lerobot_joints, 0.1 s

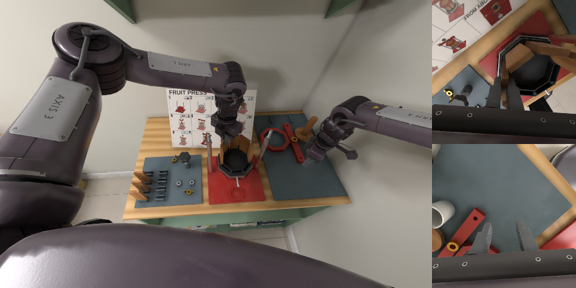R joints 97 42 -125 81 -61 10 69, 538 -300 129, 0 0 -100, -87 49 0, 40. L joints 102 14 -116 83 -68 14 129, 522 54 199, 0 0 -100, -50 -87 0, 9. Torso joints 829. Base. Head 11 54. Camera 129 12 729, 57 11 -82, 19 -98 0
{"right_j1.pos": 97.1, "right_j2.pos": 42.3, "right_j3.pos": -124.8, "right_j4.pos": 80.6, "right_j5.pos": -60.6, "right_j6.pos": 9.7, "right_j7.pos": 68.8, "right_grip.pos": 36, "left_j1.pos": 102.0, "left_j2.pos": 14.0, "left_j3.pos": -116.5, "left_j4.pos": 83.0, "left_j5.pos": -67.6, "left_j6.pos": 14.1, "left_j7.pos": 129.1, "left_grip.pos": 8, "t1.pos": 828.9, "forward.pos": 0.0, "left.pos": 0.0, "turn_left.pos": 0.0, "pan.pos": 11.2, "tilt.pos": 54.4}

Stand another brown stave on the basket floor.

{"right_j1.pos": 97.2, "right_j2.pos": 42.3, "right_j3.pos": -124.8, "right_j4.pos": 80.7, "right_j5.pos": -60.6, "right_j6.pos": 9.7, "right_j7.pos": 68.8, "right_grip.pos": 36, "left_j1.pos": 101.7, "left_j2.pos": 13.8, "left_j3.pos": -116.6, "left_j4.pos": 82.6, "left_j5.pos": -67.5, "left_j6.pos": 14.2, "left_j7.pos": 128.9, "left_grip.pos": 0, "t1.pos": 828.9, "forward.pos": 0.0, "left.pos": 0.0, "turn_left.pos": 0.0, "pan.pos": 11.2, "tilt.pos": 54.4}
